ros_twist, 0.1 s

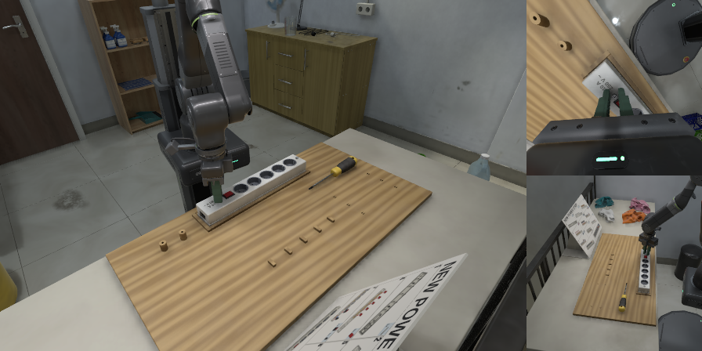R 427 -106 72, -1 0 -100, -91 42 0, 14. Base. Camera 1011 -306 556, -71 41 -58, 52 86 -3

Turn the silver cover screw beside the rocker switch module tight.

twist: {linear: {x: 0.017, y: 0.000, z: -0.002}, angular: {x: 0.00, y: 0.00, z: 2.19}}
gripper: {position: 0.014}
cmd_vel: {linear: {x: 0.000, y: 0.000}, angular: {z: 0.00}}
